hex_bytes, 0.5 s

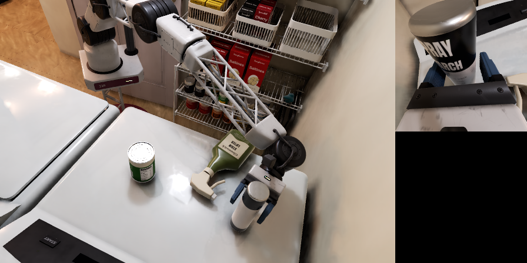R 185 592 236, -61 16 -78, -79 2 62, 71. Camera 1661, 7 78 62, 100 -9 0

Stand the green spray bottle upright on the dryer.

800800800800800800252
